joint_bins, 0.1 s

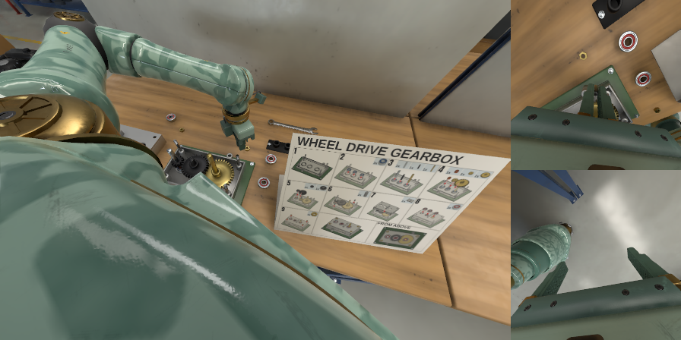R joints 170 38 108 132 30 10 -111, 120 -526 130, 0 -1 -100, 1 -100 1, 110. L joints 87 73 -100 131 102 -92 66, 341 303 100, 2 0 -100, -36 -93 -1, 8. Torso joints 370. Base. Head 40 60. Camera 105 43 539, 38 32 -87, 64 -77 0

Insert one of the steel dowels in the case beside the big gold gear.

128 128 128 128 128 128 128 255 125 135 128 129 124 134 122 1 128 128 128 128 128 128
